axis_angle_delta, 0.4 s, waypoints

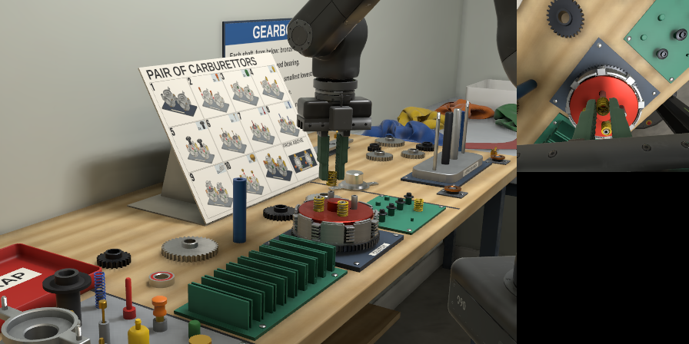R 290 -340 109, 0 0 -100, -100 -8 0, 16. Base. Camera 544 720 394, -12 -96 -26, -99 12 1

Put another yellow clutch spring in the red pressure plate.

position: 0.0 0.1 -0.3; rotation: 0.18 -0.59 0.78 0.1; gripper: 1.0
base: 0.0 0.0 0.0
